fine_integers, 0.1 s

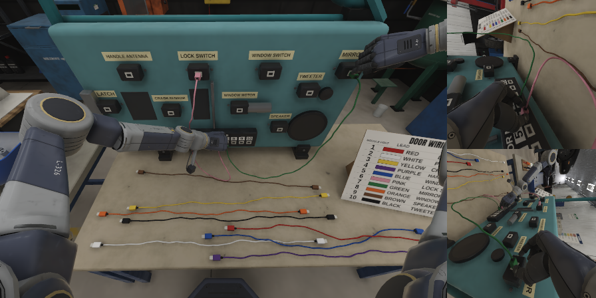R 647 -413 463, 69 5 -73, -9 100 -2, 11, tips 15 29 124, 15 66 126, 6 43 74, -10 41 66, -21 39 59. L 652 22 133, 69 2 -73, 4 100 6, 3, tips 15 -35 124, 16 -61 126, 7 -45 62, -10 -43 56, -22 -42 51. Base. Head 0 48. Camera 115 -2 711, 67 0 -75, 0 -100 0
64697,-41279,46260,-1211,23804,245,1082,1536,2865,12405,1500,6581,12571,645,4314,7363,-1006,4056,6599,-2128,3948,5920,65172,2230,13252,715,23816,523,277,1466,-3533,12399,1576,-6076,12556,665,-4544,6250,-1004,-4289,5590,-2175,-4195,5107,0,0,0,5,8383

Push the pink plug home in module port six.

64608,-41297,46307,-1205,23791,250,1099,1562,2858,12439,1479,6566,12569,638,4326,7386,-1008,4056,6597,-2183,3958,5862,64963,2243,13348,724,23804,539,0,1571,-6490,11076,2157,-3070,11083,660,-4509,6292,-1016,-4306,5565,-2197,-4186,5144,-19,4,1,35,8373
